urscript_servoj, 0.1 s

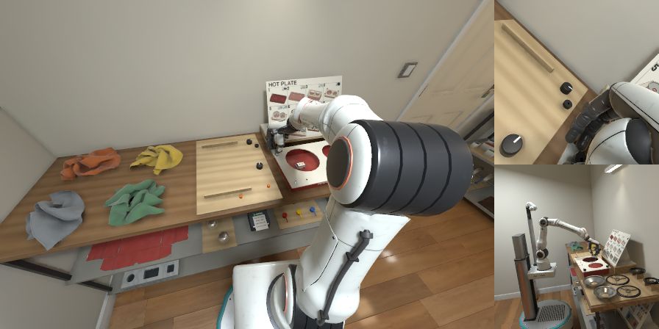R joints 12 7 108 20 41 -61, 642 -42 92, 0 -1 -100, 95 30 0, 26, tips 20 42 177, 33 89 178, 9 90 178, -14 57 94, -31 55 84. Torso joints 432. Base. Head -5 45. Camera 22 149 621, 70 -6 -71, -9 -100 0
servoj([0.2159, 0.1193, 1.8826, 0.3409, 0.7224, -1.0619])
rq_move(206)
set_thumb([0.020, 0.042, 0.177])
set_index([0.033, 0.089, 0.178])
set_middle([0.009, 0.090, 0.178])
set_ring([-0.014, 0.057, 0.094])
set_little([-0.031, 0.055, 0.084])
set_torso([0.432])
set_base([0.000, 0.000, 0.0000])
set_head([-0.0873, 0.7869])

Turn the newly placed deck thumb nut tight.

servoj([0.2623, 0.1159, 1.8874, 0.3711, 0.7451, -1.1331])
rq_move(209)
set_thumb([0.022, 0.044, 0.176])
set_index([0.034, 0.090, 0.178])
set_ring([-0.015, 0.058, 0.093])
set_little([-0.030, 0.055, 0.084])
set_base([0.000, 0.000, 0.0003])
set_head([-0.0874, 0.7839])
